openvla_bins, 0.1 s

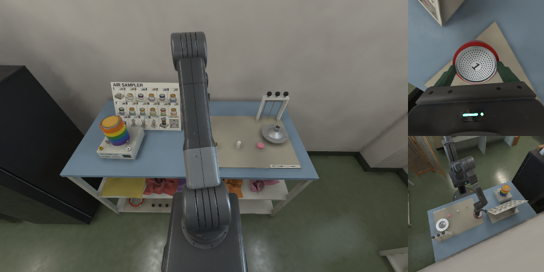R -15 -143 1017, 0 65 76, 58 -62 53, 96. Base. Head 1 49. Camera 1571, 0 -65 -76

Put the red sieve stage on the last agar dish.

111 127 119 128 128 128 204 128 128 128 128 128
